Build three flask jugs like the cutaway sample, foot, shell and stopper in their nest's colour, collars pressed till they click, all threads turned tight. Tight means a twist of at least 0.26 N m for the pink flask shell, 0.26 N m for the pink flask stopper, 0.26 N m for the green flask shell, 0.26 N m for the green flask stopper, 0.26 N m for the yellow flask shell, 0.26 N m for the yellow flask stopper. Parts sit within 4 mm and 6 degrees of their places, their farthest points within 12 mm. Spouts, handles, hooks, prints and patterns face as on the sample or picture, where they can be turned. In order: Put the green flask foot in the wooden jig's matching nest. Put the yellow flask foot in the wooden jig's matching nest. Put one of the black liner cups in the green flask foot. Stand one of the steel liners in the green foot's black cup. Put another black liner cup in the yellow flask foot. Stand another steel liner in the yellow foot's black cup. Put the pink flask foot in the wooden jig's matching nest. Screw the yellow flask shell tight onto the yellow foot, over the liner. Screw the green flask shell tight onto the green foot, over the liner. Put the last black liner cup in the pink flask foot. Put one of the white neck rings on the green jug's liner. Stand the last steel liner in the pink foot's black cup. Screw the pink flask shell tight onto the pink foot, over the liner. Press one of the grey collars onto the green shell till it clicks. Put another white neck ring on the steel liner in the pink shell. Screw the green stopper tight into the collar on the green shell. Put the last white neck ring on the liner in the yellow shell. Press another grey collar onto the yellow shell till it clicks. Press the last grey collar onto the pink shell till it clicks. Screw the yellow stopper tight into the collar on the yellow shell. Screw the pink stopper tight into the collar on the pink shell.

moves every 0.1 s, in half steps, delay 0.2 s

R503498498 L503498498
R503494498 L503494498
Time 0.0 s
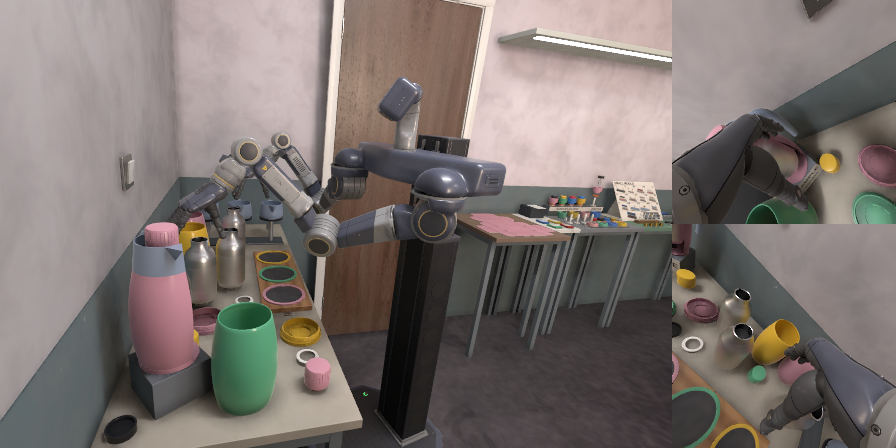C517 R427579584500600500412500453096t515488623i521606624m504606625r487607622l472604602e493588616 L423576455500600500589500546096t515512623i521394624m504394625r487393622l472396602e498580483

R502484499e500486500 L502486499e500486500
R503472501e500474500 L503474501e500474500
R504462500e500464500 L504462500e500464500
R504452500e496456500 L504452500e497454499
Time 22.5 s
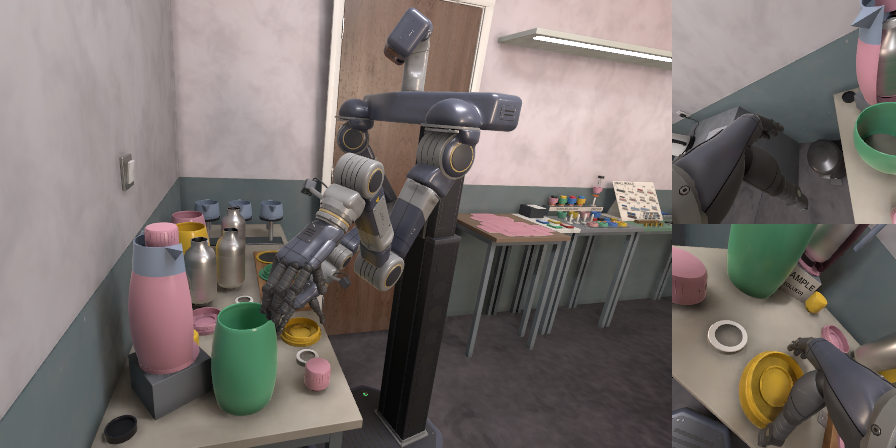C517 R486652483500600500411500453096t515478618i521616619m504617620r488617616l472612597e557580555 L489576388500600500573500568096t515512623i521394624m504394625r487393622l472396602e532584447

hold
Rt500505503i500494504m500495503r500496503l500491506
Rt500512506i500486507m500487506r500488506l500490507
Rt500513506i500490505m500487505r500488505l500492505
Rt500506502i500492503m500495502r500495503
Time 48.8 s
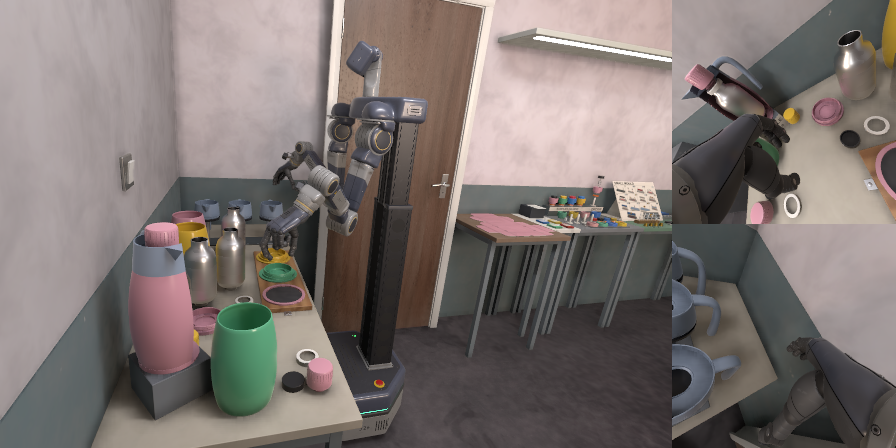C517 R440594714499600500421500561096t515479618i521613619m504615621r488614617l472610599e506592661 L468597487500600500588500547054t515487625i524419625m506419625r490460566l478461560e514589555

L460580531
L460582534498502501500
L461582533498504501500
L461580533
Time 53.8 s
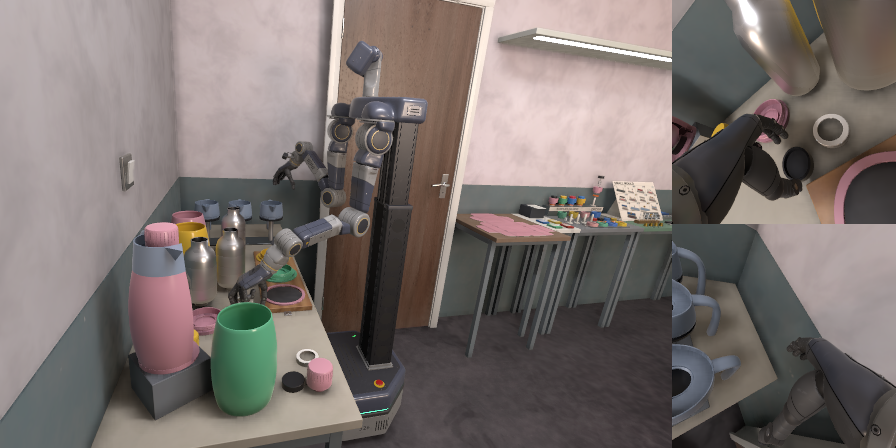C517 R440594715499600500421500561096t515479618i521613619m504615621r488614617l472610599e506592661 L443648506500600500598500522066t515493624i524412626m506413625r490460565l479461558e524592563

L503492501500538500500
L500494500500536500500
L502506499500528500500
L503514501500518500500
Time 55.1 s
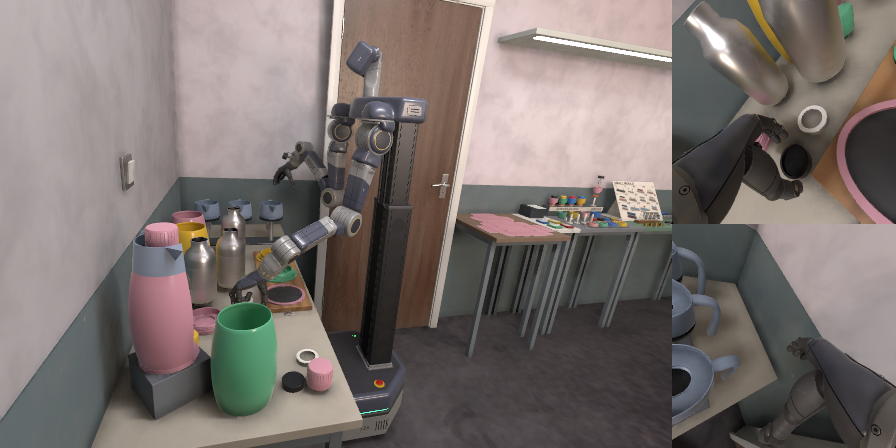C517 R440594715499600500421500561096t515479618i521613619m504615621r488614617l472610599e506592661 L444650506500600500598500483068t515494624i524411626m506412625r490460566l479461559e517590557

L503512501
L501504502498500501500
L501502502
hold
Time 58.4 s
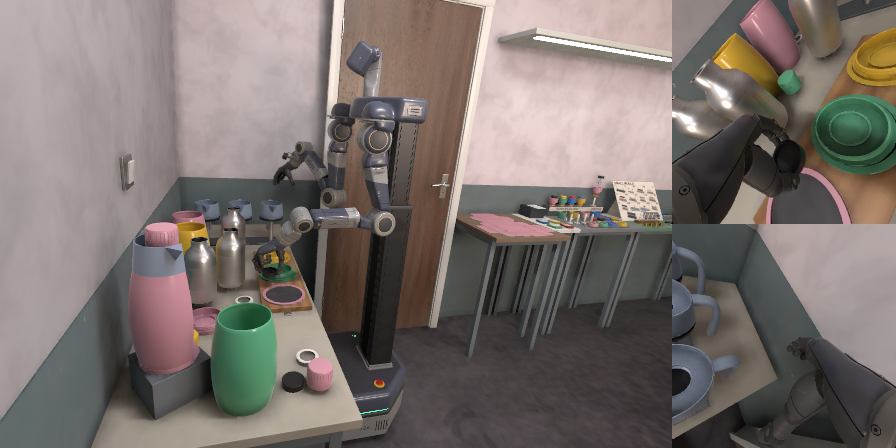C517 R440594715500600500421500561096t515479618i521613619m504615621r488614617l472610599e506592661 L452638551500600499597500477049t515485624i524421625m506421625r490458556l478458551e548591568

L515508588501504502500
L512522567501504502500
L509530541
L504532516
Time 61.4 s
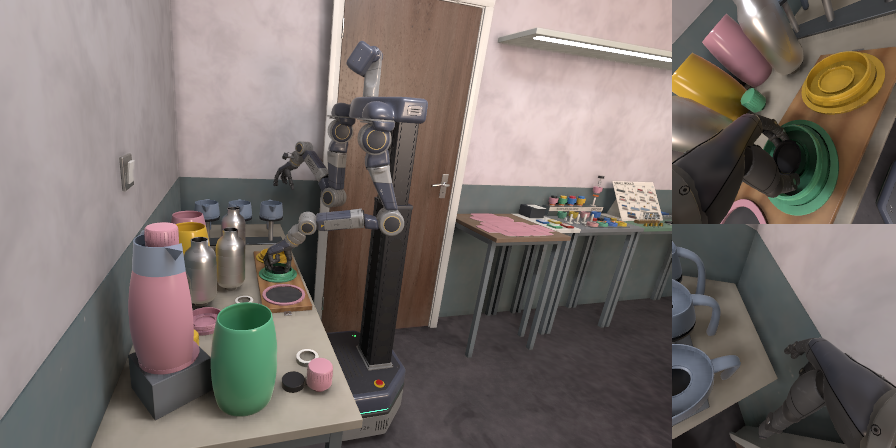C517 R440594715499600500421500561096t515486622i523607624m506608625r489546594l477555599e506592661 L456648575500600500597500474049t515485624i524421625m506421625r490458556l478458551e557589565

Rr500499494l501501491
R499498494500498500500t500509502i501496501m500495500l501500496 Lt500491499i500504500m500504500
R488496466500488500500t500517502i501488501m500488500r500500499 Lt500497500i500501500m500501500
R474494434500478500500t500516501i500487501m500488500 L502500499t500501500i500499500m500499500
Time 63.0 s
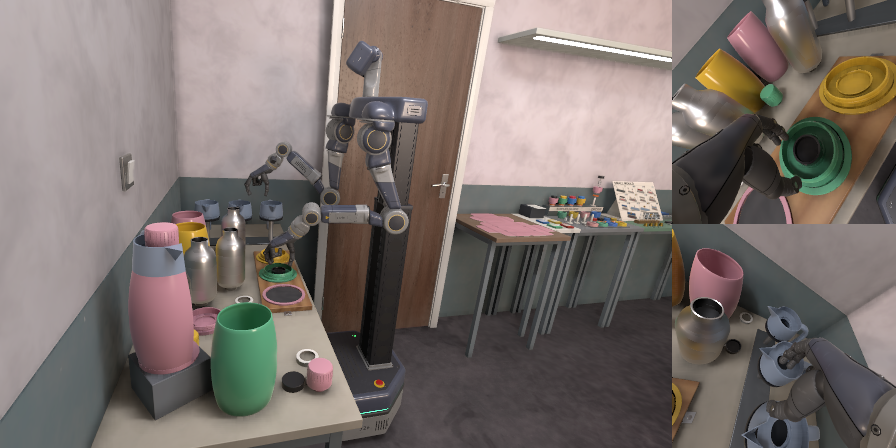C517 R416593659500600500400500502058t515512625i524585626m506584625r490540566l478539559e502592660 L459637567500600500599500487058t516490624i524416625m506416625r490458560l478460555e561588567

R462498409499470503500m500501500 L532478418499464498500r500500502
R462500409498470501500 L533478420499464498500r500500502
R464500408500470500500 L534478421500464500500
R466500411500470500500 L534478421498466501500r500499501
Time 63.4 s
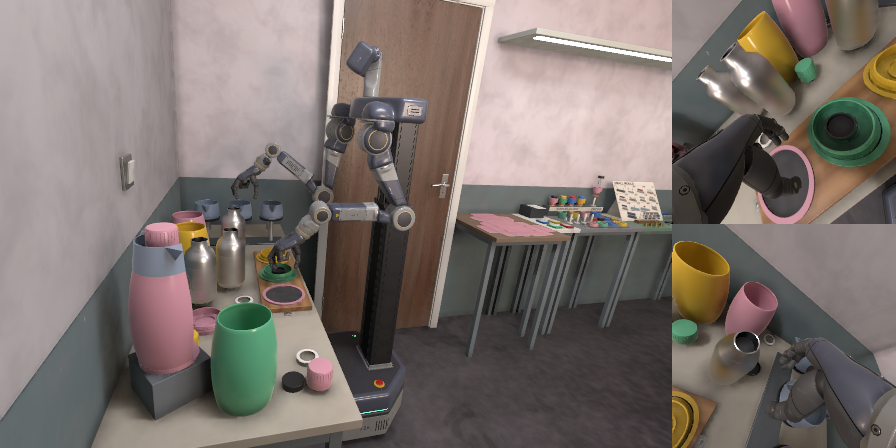C517 R407593638500600501402500478061t515509625i524585626m506585625r490540566l478539560e493590654 L466633549501600500599499514058t515490624i524416625m506416625r490461564l479461559e566585570

R473508432498476501500 L531476421498466501500
R485518458498486501500 L531478421500464500500
R494514481498494501500 L534478421500464500500
L534478421499464498500
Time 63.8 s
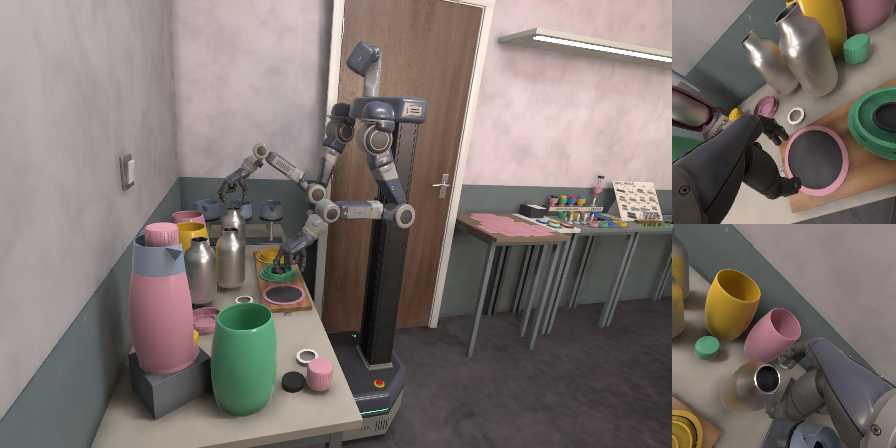C517 R400595621500600501409501460062t515509625i524585626m506585625r490540566l478539560e485587648 L473628531500600500591500540058t515490624i524416625m506416625r490460566l479461559e567585574

R501500502 L532478422499464498500
L531478421498464501500
L533486420498466501500
L533492424499468498500
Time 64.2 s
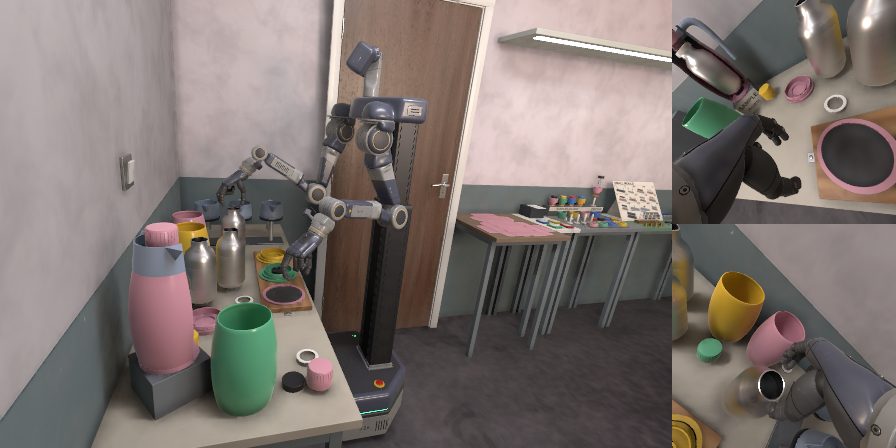C517 R400596619500600500409500458062t515509625i524585626m506585625r490540566l478539560e485587648 L479623513500600501577499564058t515490624i524416625m506416625r490460566l479461559e560587576

L525496442499474498500
L517498461500482500500
L510500481
L504498495497498499500
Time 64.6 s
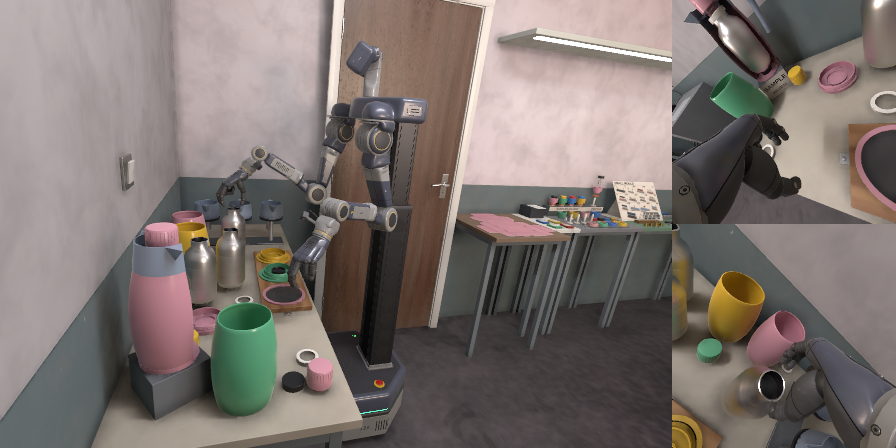C517 R399596619500600500409500458062t515509625i524585626m506585625r490540566l478539560e485587648 L485622498500600501561499579058t515490624i524416625m506416625r490460566l479461559e552590575

hold
L501498502500500500500
hold
L501500502
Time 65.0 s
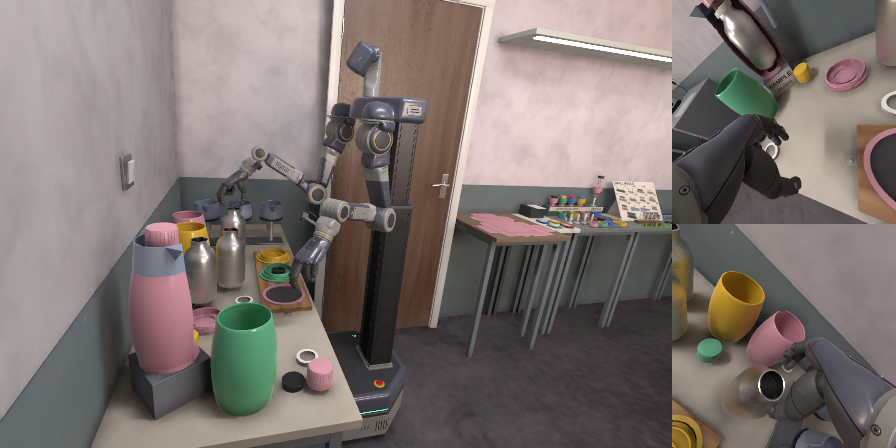C517 R400596619500600500409500458062t515509625i524585626m506585625r490540566l478539560e485587648 L486622496501600500559500581058t515490624i524416625m506416625r490460566l479461559e550590575

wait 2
R502498503
L500500504
R502498503
hold
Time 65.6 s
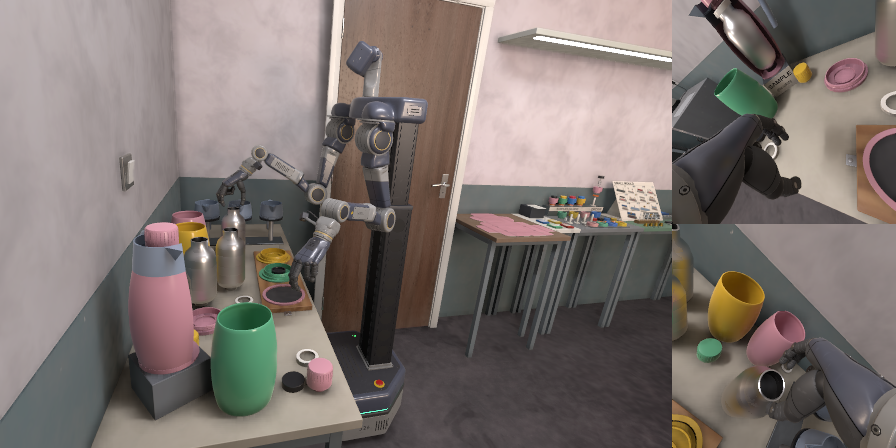C517 R400596619500600500409500458062t515509625i524585626m506585625r490540566l478539560e485587648 L486622496500600500559500581058t515490624i524416625m506416625r490460566l479461559e550590575

L503498501
hold
R503504501
R507512501
R509522500
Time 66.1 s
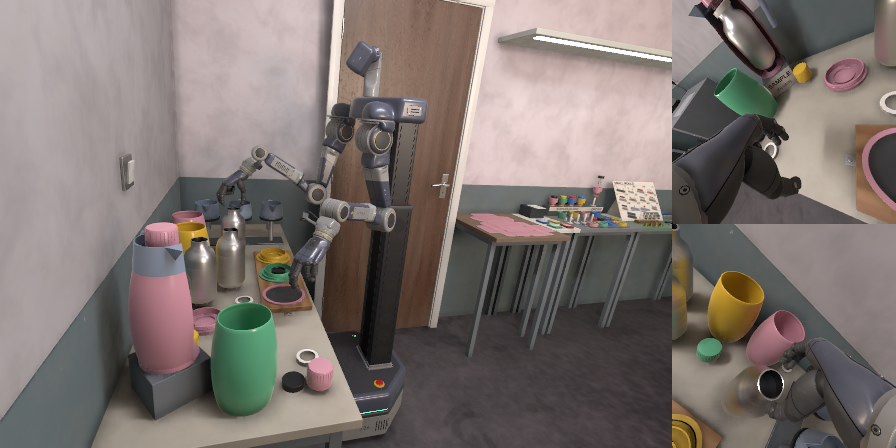C517 R400596619500600500409500458062t515509625i524585626m506585625r490540566l478539560e485587648 L486622497500600500559500581058t515490624i524416625m506416625r490460566l479461559e550590575

R504530500
R503530501
R503522501
R503512501
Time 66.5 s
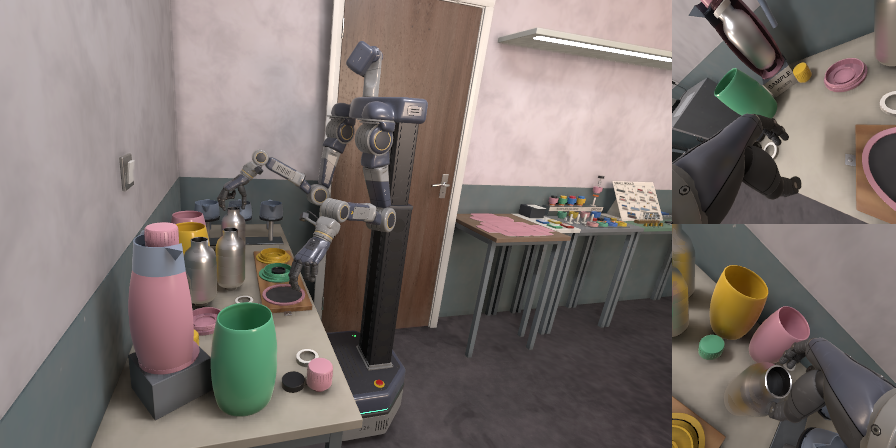C517 R400601619500600500409500458062t515509625i524585626m506585625r490540566l478539560e488588650 L486622497500600500559500581058t515490624i524416625m506416625r490460566l479461559e550590575

hold
R501500502
Rt500502500i500497500m500496500
Rt500510500i500489500m500488500
Ri500489500m500488500
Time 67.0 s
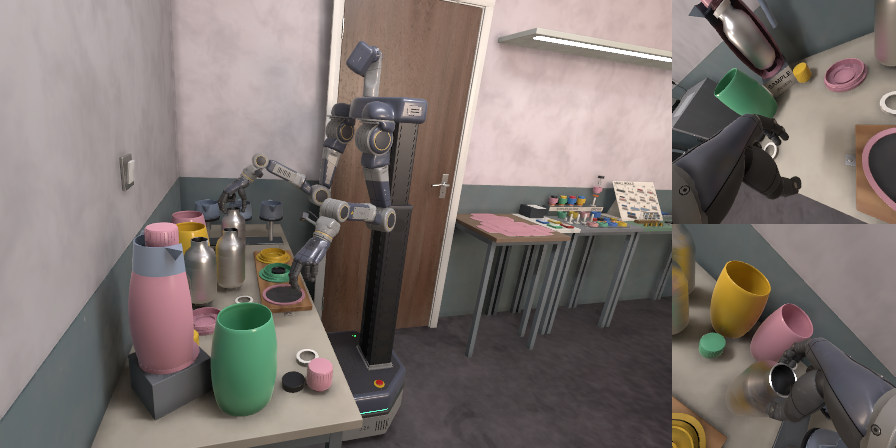C517 R401604619500600500409500458062t515509625i524585626m506585625r490540566l478539560e489589651 L486622497500600500559500581058t515490624i524416625m506416625r490460566l479461559e550590575

Rt500510500i500495500m500495500
Rt500502499
Rt500510498i499495499m500496498r500500498l501500498
Rt501516497i499490498m500491497r500500497l501500497
Rt501519497i499489498m500490497r500500497
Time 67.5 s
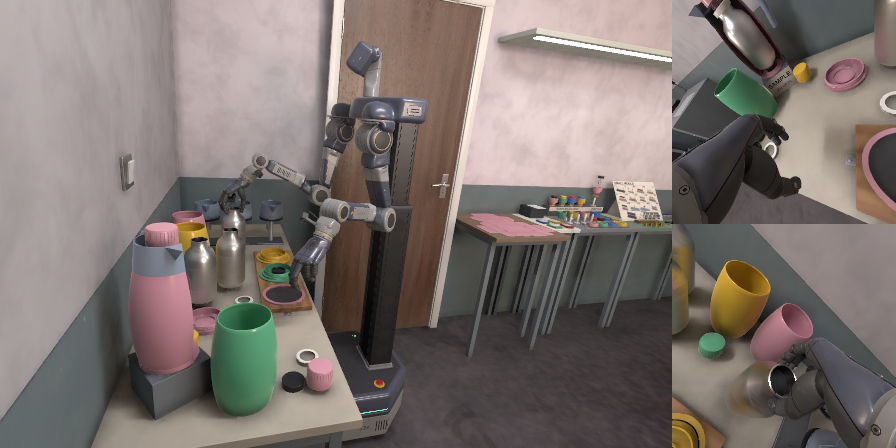C517 R400604619500600500409500458047t515515625i524577626m506577626r490540566l478539560e489589651 L486622497500600500559500581058t515490624i524416625m506416625r490460566l479461559e550590575

Rt501521496i499488498m500489497r500500497l501500497
Rr500500497
Rt502521496r500500497l501500498
Rr500500497l500500498
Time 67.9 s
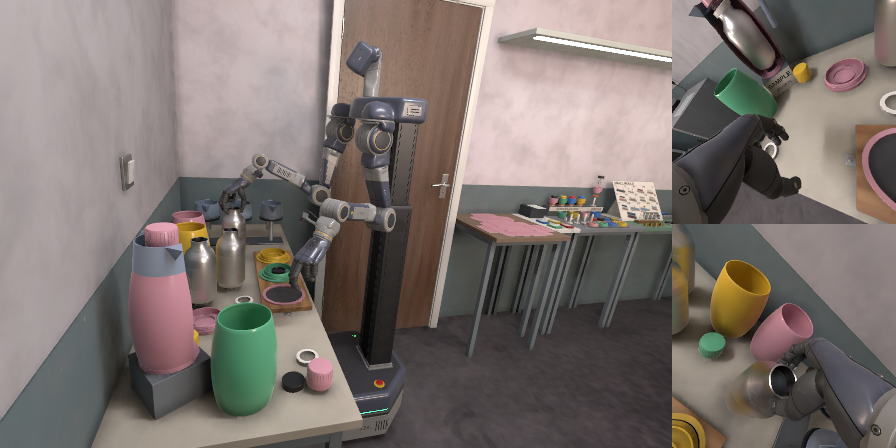C517 R400604619500600500409500458045t515516624i524576625m506575625r490540562l479539556e489589651 L486622497500600500559500581058t515490624i524416625m506416625r490460566l479461559e550590575

hold
Rr500501497l500500498
R503494501
R503488501
R503480501r499501499l500501499
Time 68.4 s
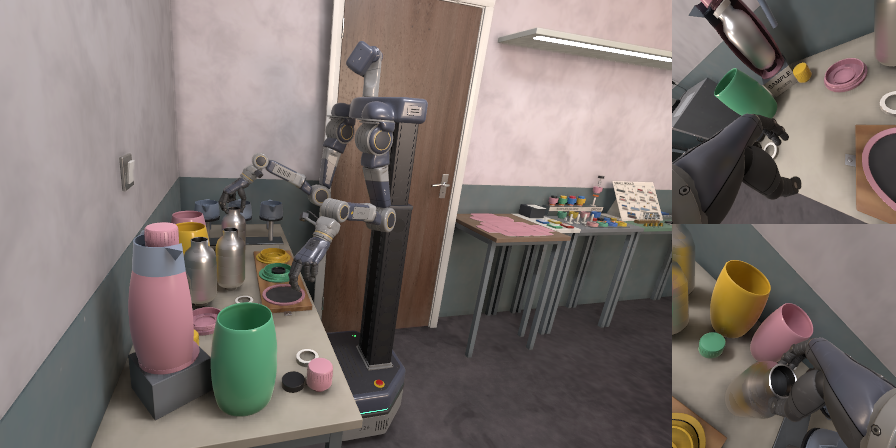C517 R401604619500600500409500458045t515516624i524576625m506575625r490540558l479539553e489589651 L486622497500600500559500581058t515490624i524416625m506416625r490460566l479461559e550590575

R506472499e492494486
R514462492500496500500
R524458482500494500500r500501499l500501499
R535458473500492500500
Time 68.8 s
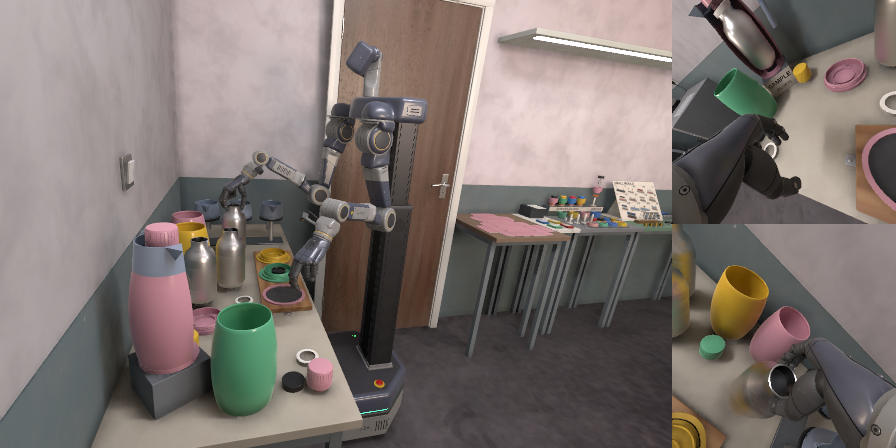C517 R401600618500600500409500458045t515516624i524576625m506575625r490541557l478540552e488588649 L486622497500600500559500581058t515490624i524416625m506416625r490460566l479461559e550590575

R548458466500490500500
R561460457500486500500r500502499l500501499
R570464449500484500500
R574468444500484500500
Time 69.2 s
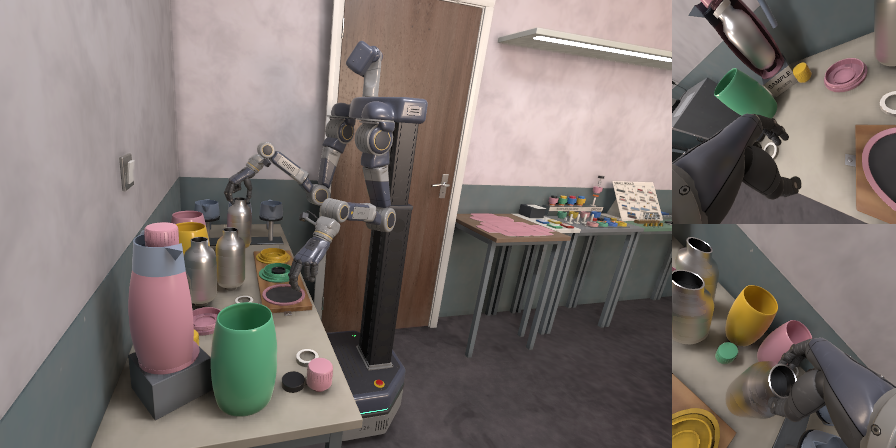C517 R410591612500600500412500452045t515516624i524576625m506575625r490542556l478541551e488587647 L486622497500600500559500581058t515490624i524416625m506416625r490460566l479461559e550590575

R575470442500482500500
R576472443499482498500
R576476443499484498500
R576482443500482500500
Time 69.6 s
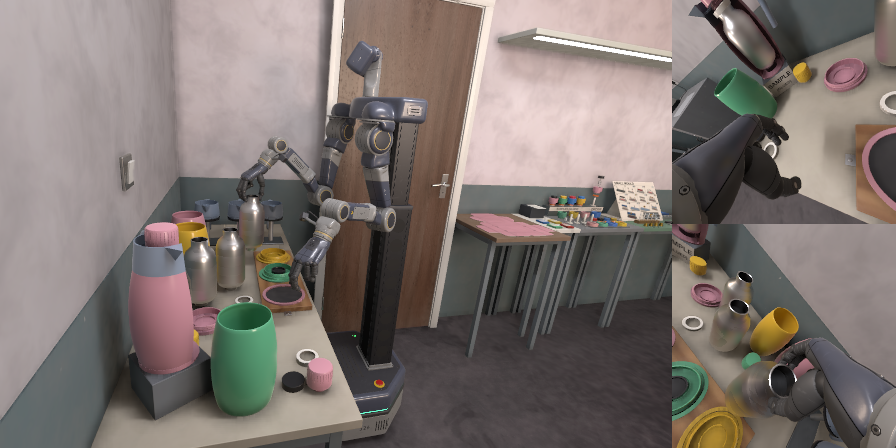C517 R426584599499600500420500440045t515516624i524575625m506575625r490544556l478542550e491588646 L486622497500600500559500581058t515490624i524416625m506416625r490460566l479461559e550590575

R576492443500482500500 L501498502
R573502445499484498500
R567514451499484498500
R555524460500486500500
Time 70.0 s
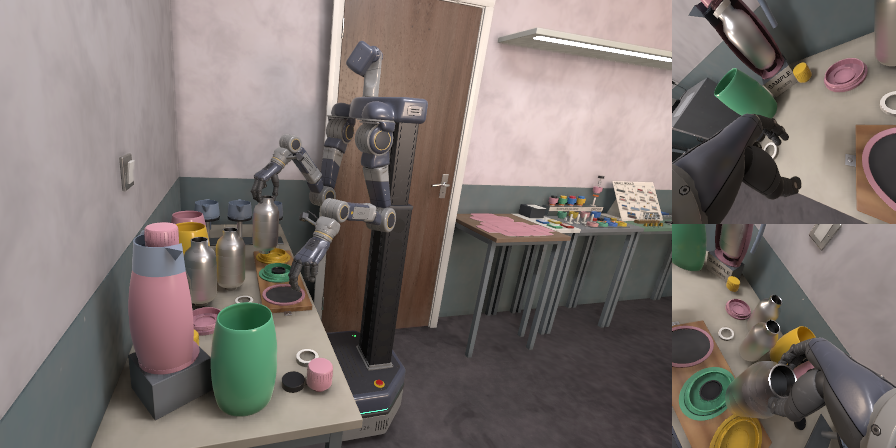C517 R442582586499600500428500431045t515516624i524575625m506575625r490544556l478542550e493588644 L486622496500600500559500581058t515490624i524416625m506416625r490460566l479461559e550590575

R547528469500490500500
R533526477500494500500
R520526486500496500500
R511518496
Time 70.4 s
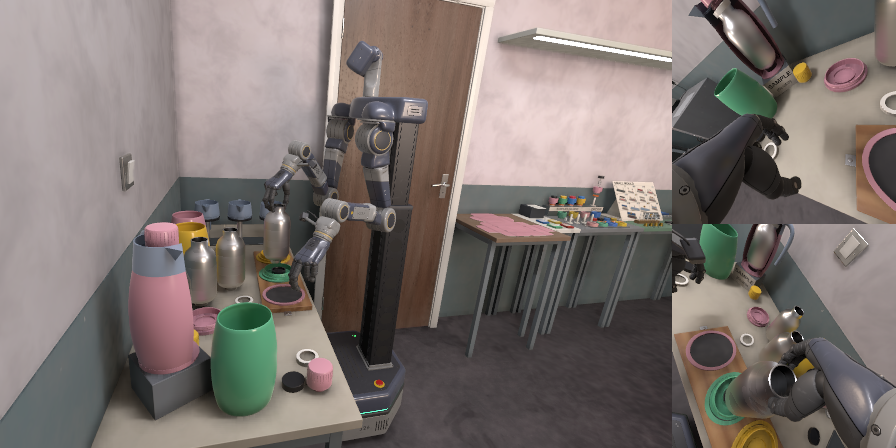C517 R454587577500600501435500424045t515516624i524575625m506575625r490544556l478542550e497589646 L486622496500600500559500581058t515490624i524416625m506416625r490460566l479461559e550590575

R505512502
hold
hold
hold
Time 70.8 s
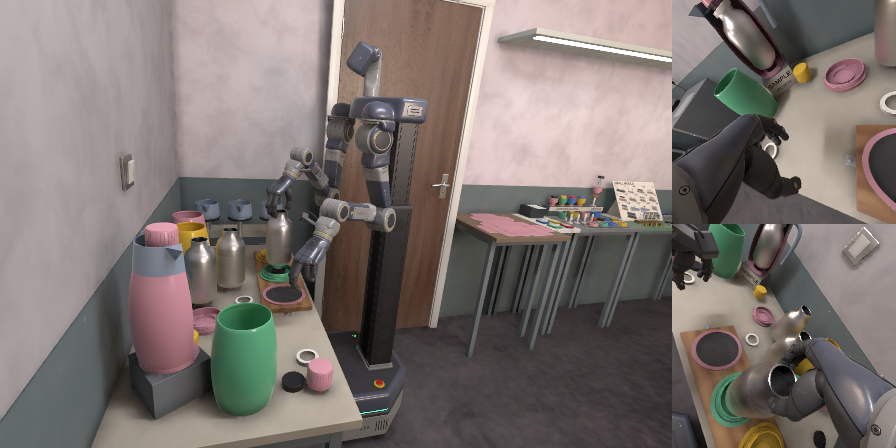C517 R456592575500600501436501423045t515516624i524575625m506575625r490544556l478542550e499590648 L486622496500600500559500581058t515490624i524416625m506416625r490460566l479461559e550590575

R490502490505500493500
R481506479513500486500
R476506474515500487500
R479508475514500488500
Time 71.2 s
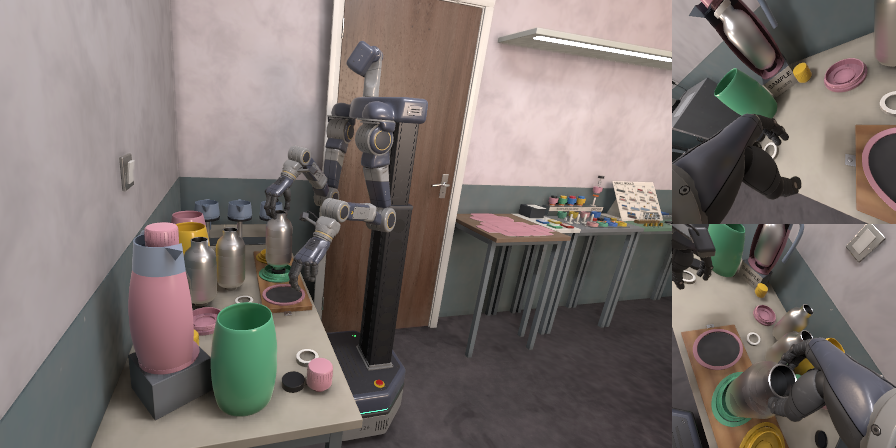C517 R454592574504600504436505423045t515516624i524575625m506575625r490544556l478542550e498589647 L486622497500600500559500581058t515490624i524416625m506416625r490460566l479461559e550590575

R486508483509500491500
R493506492504500495500
R496502497502500499500
R496498497
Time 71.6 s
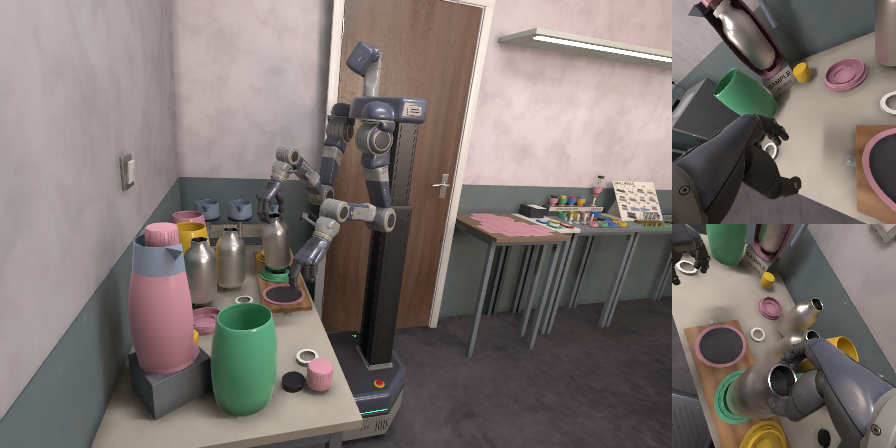C517 R450595569512598513437518424045t515516624i524575625m506575625r490544556l478542550e492585637 L486622496500600500559499581058t515490624i524416625m506416625r490460566l479461559e550590575

R499498498498500501500
R502498503497500504500
R511500515492500507500
R522500527487500510500
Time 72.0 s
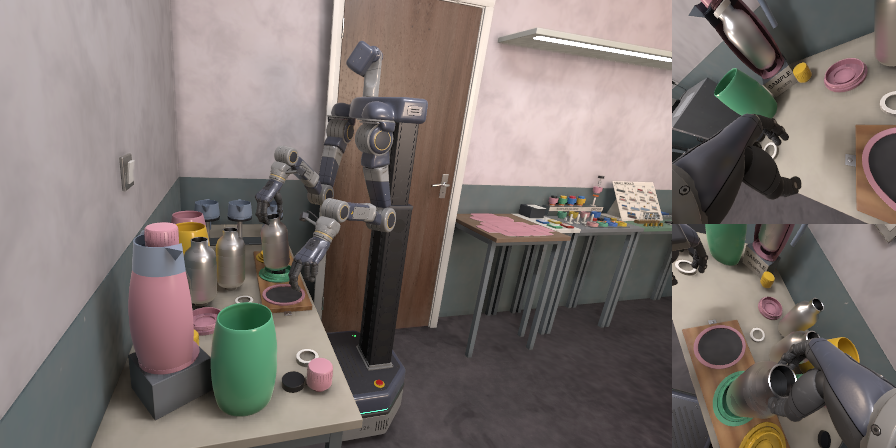C517 R449595568512599513437517424045t515516624i524575625m506575625r490544556l478542550e491584636 L486622496500600500559500581058t515490624i524416625m506416625r490460566l479461559e550590575

R528500533485500511500
R525502532486500512500
R520502523491500508500
R511502512495500503500
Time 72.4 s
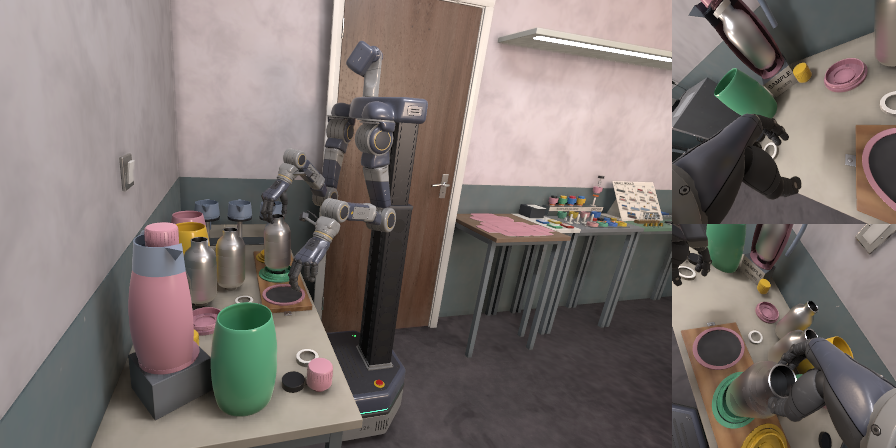C517 R453596573504600504436505423045t515516624i524575625m506575625r490544556l478542550e496589645 L486622497500600500559500581058t515490624i524416625m506416625r490460566l479461559e550590575

R505500504
hold
hold
R502500503
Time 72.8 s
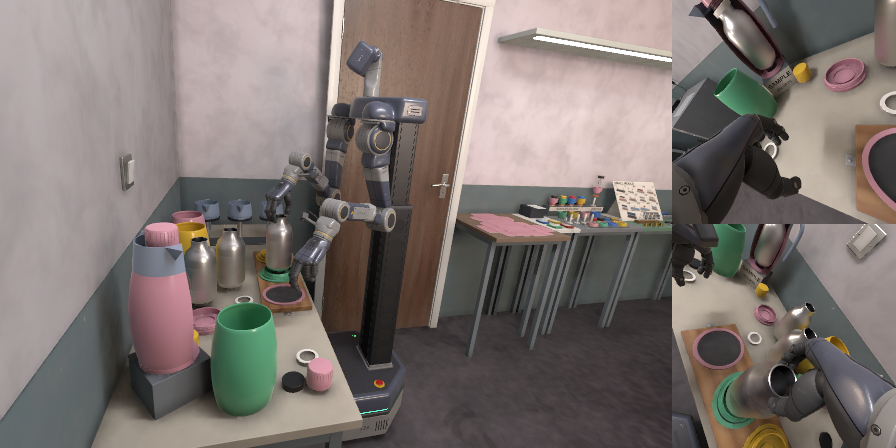C517 R455596575501600500436501423045t515516624i524575625m506575625r490544556l478542550e500591651 L486622497500600500559500581058t515490624i524416625m506416625r490460566l479461559e550590575

Rt501516498i499491499m500492499
Rt500505500i500497500m500497500
R501500502t500499500i500501500m500501500
Rt500498500i500502500m500502500
Rt500498500i500504500m500504500
Rt500497500i500504500m500504500
Rt500495500i500506500m500507500r500498504l501498504
Rt500497500m500505500r500499503l500499503
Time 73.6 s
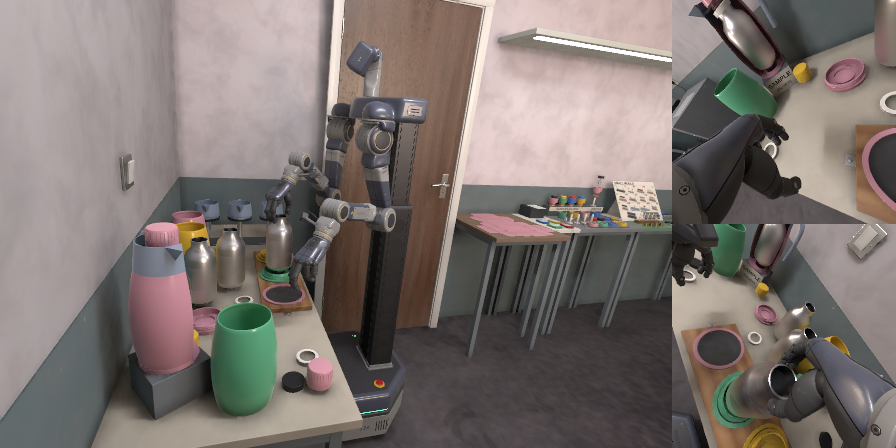C517 R455596575502600500436501423050t515513625i524578626m506577625r490544556l478542550e500591651 L486622497500600500559500581058t515490624i524416625m506416625r490460566l479461559e550590575

Rr500498506l501498505
Rr500499503
Rl500500502
Rr500500502l500500502
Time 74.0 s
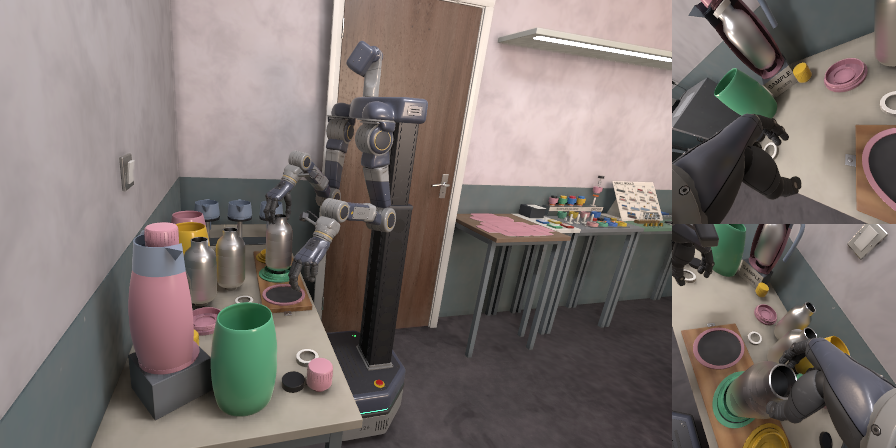C517 R455596575502600500436501423060t515509625i524584626m506584625r490542560l478540554e500591651 L486622497500600500559500581058t515490624i524416625m506416625r490460566l479461559e550590575

hold
R501498502r500500502
R501496502r500500502l500500502
R501488502r500500502
R502478503t500496500i500505500m500505500l501500501
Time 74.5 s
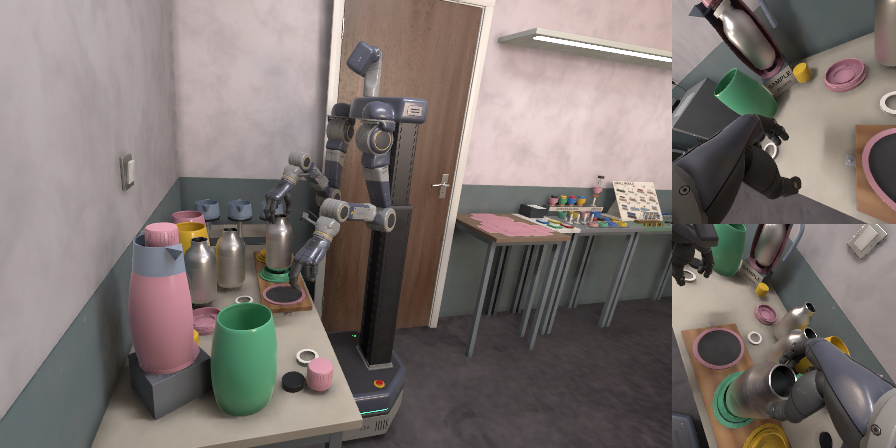C517 R455596575502600500436501423060t515509625i524584626m506584625r490541564l478539558e500591651 L486622497500600500559500581058t515490624i524416625m506416625r490460566l479461559e550590575

R500458504r500499501l501500501
R495442507501502502500r500499501e488488463
R476442523501512502500m500501500e486486462
R457456538500520500500
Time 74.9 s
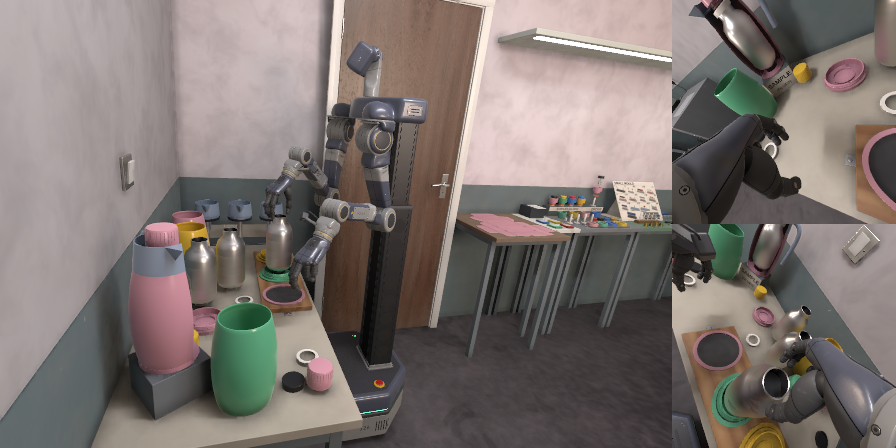C517 R455589576501600500436501423067t515506625i524588626m506588625r490541566l479539559e498590648 L486622497500600500559500581058t515490624i524416625m506416625r490460566l479461559e550590575

R442494548500526500500
R438532553500528500500
R437554556500528500500
R439560555500528500500
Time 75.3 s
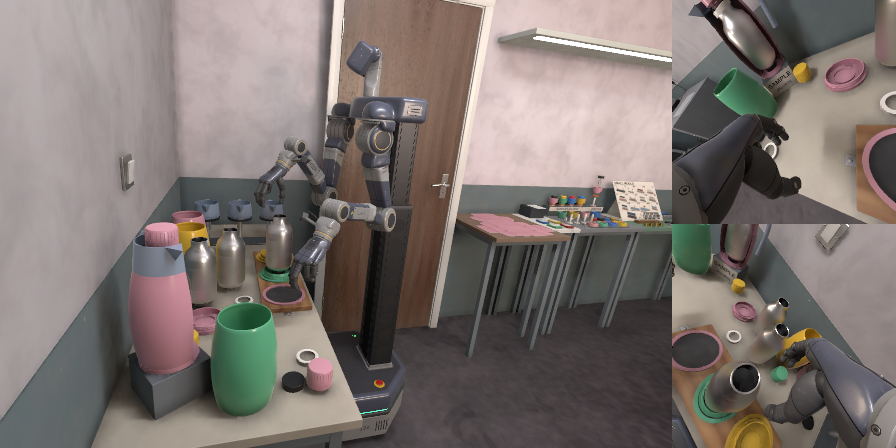C517 R445585584501600500424501435068t515505625i524589626m506589625r490540566l479539560e495588643 L486622496500600500559499581058t515490624i524416625m506416625r490460566l479461559e550590575

R440562552500530500500
R440562552499530503500
R438562553499528503500
R438562553501528502500
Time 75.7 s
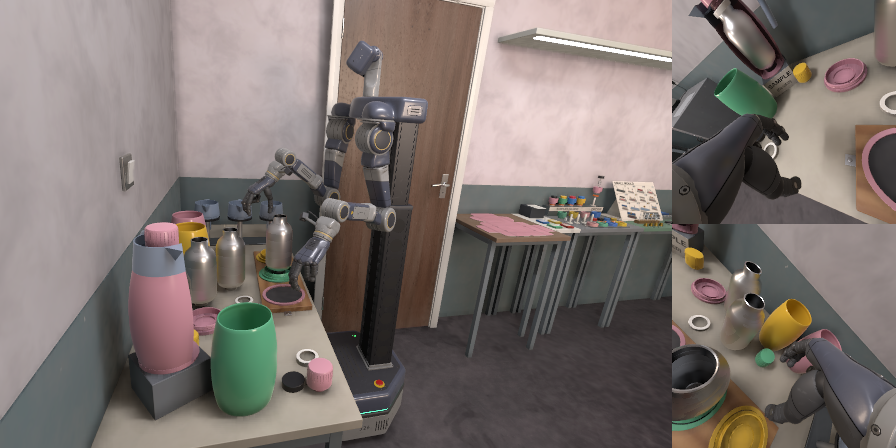C517 R431598595502600500412502453069t515505625i524589626m506589625r490540566l479539560e498590651 L486622497500600500559500581058t515490624i524416625m506416625r490460566l479461559e550590575

R438562553500528500500
R440562552500528500500
R440562552501528502500
R440562552499528503500
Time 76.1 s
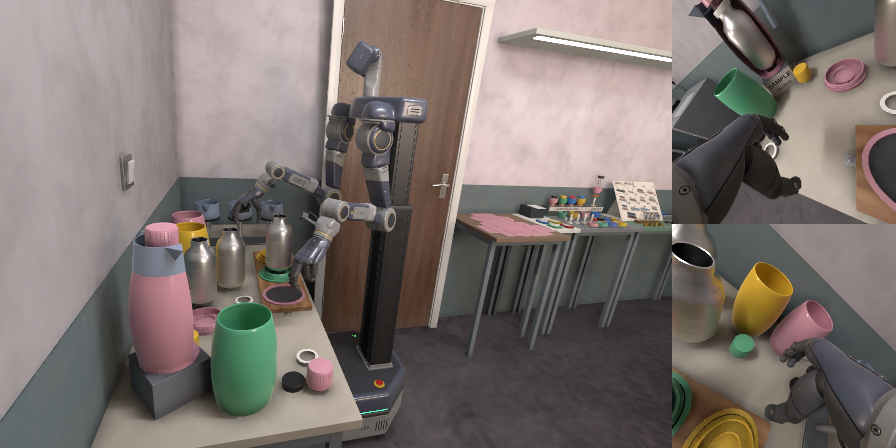C517 R417612607502600500404502473069t515505625i524589626m506589625r490540566l479539560e500591655 L486622497500600500559500581058t515490624i524416625m506416625r490460566l479461559e550590575

R440562552499528503500
R438562553501530502500
R438560553501530502500
R439560550501528502500
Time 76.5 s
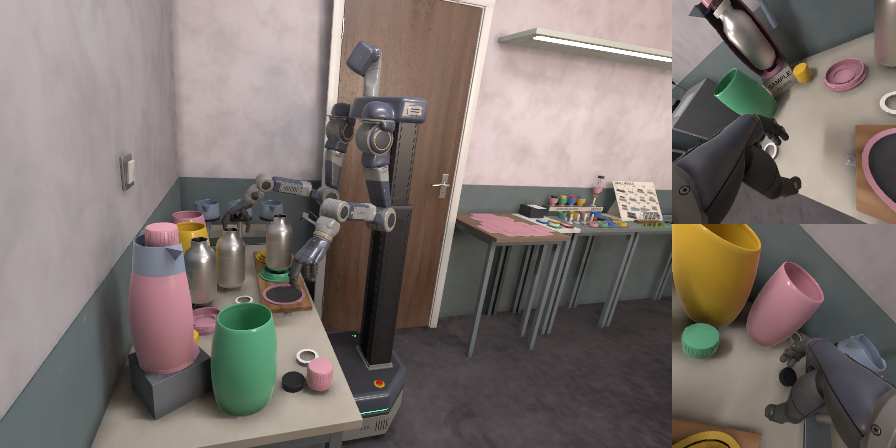C517 R403627619501600500400501495069t515505625i524589626m506589625r490540566l479539560e498591655 L486622497500600500559500581058t515490624i524416625m506416625r490460566l479461559e550590575

R439562550501528502500
R442560548500528500500
R454556537498522501500
R470546524499514503500
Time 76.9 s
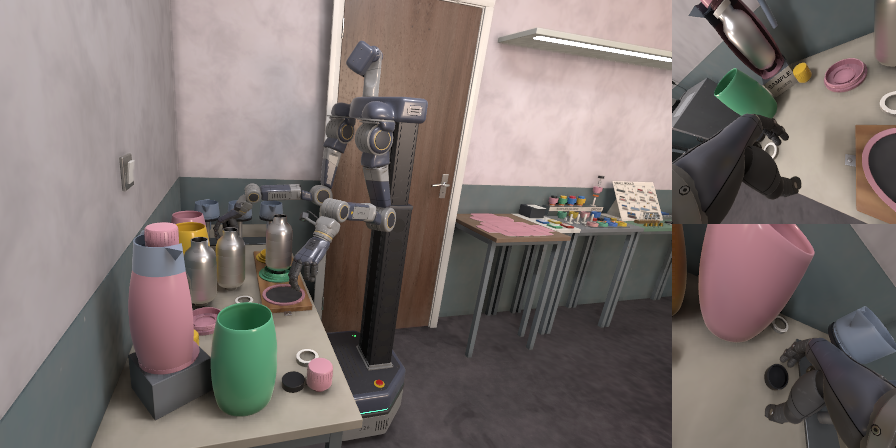C517 R389641630501600500401501517069t515505625i524589626m506589625r490540566l479539560e491589650 L486622497500600500559500581058t515490624i524416625m506416625r490460566l479461559e550590575

R486526512
R497508506501502502500
hold
R502498499
